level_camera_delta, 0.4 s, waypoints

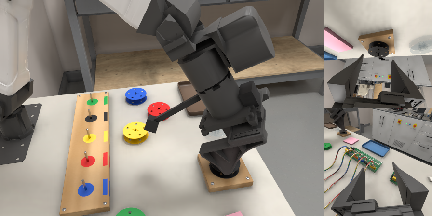R -20 296 -146, 72 35 60, 69 -29 -67, 75. L 105 362 335, 52 84 -16, 32 -1 95, 75. Camera 413, -2 61 79, 100 3 0

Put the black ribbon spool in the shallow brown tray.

L501516500499500501500
